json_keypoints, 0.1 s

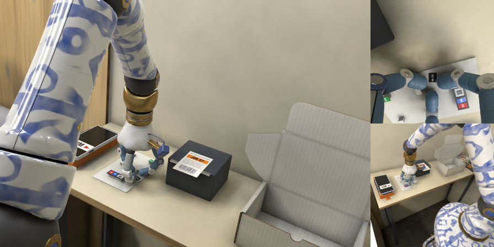R 512 143 6, 1 0 -100, -69 72 -1, 16, tips 0 -16 132, 14 8 133, -14 8 132. Base. Camera -156 -310 558, 80 40 -44, 50 -86 12
{"arm": {"points": [511.4, 142.9, 126.0, 524.7, 129.6, 6.2, 499.8, 155.6, 5.9], "thumb": [0.0, -16.2, 132.3], "index": [13.9, 7.8, 132.6], "middle": [-13.9, 7.6, 132.2]}, "base": [0.0, 0.0, 0.000]}

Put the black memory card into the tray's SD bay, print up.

{"arm": {"points": [511.4, 143.0, 123.8, 524.8, 129.5, 3.9, 499.8, 155.8, 3.7], "index": [14.4, 7.8, 132.2], "middle": [-14.2, 7.6, 132.4]}, "base": [-0.1, 0.0, -0.001]}
